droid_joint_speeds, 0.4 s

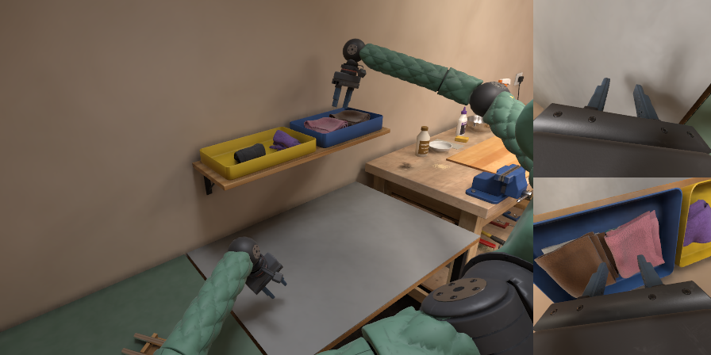R joints 107 43 -87 68 110 -98 30, 935 -349 494, 4 28 -96, 0 96 28, 52. L joints 53 62 -64 121 90 -70 50, 635 220 81, -1 -47 -88, 3 88 -47, 43. Torso joints 650. Camera -49 678 856, 75 -50 -43, -57 -82 -6

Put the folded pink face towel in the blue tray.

[0.24, 0.05, -0.10, 0.36, -0.25, -0.07, 0.26, 0.45, 0.00, 0.00, 0.00, -0.01, 0.00, 0.00, 0.00, 0.61, 0.001]
